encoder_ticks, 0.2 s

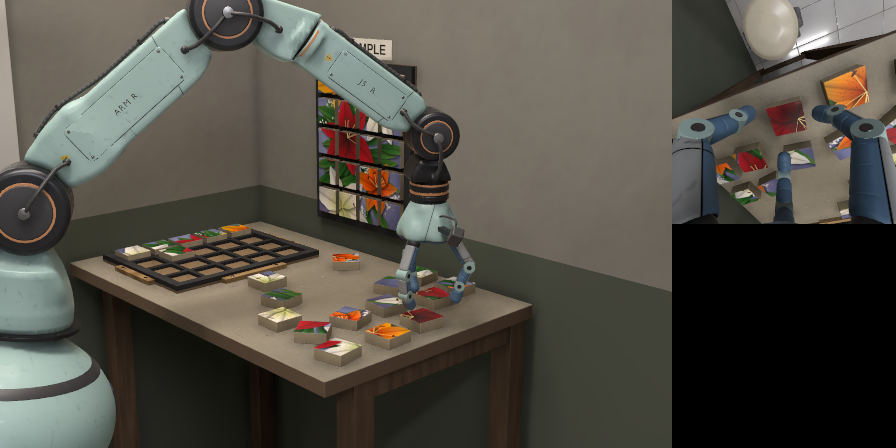R joints 29 33 85 7 53 -162, 473 -270 55, 0 1 -100, -63 77 1, 72, tips 0 -44 146, 38 22 146, -38 22 146. Torso joints 208. Base. Camera -568 -1231 542, 64 72 -26, 75 -67 -1
2378,2425,3014,2123,2656,205,72,0,-44,146,38,22,146,-38,22,146,208,0,0,2048

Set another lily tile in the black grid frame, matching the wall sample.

2377,2437,3013,2124,2645,205,72,0,-44,146,39,22,146,-39,22,146,208,0,0,2048
